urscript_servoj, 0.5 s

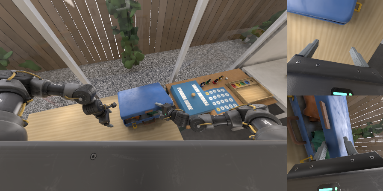R joints 44 43 -111 117 29 -37 -27, 424 -102 181, 61 56 -56, 58 17 80, 50. L joints 73 42 -112 128 -61 -31 94, 336 231 184, 3 -13 -99, -96 -28 1, 96. Torso joints 937. Base. Head 0 58. Camera 119 0 838, 53 0 -85, 0 -100 0
servoj([0.7656, 0.7469, -1.9299, 2.0415, 0.5085, -0.6485, -0.4750]) # right
rq_move(138) # right
servoj([1.2698, 0.7348, -1.9632, 2.2294, -1.0584, -0.5455, 1.6444]) # left
rq_move(32) # left
set_torso([0.937])
set_base([0.000, 0.000, 0.0000])
set_head([-0.0013, 1.0127])

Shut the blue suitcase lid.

servoj([0.6734, 0.7206, -1.9329, 1.9411, 0.6017, -0.5511, -0.5520]) # right
servoj([1.2693, 0.7351, -1.9632, 2.2289, -1.0577, -0.5458, 1.6432]) # left
set_base([0.000, 0.000, -0.0006])
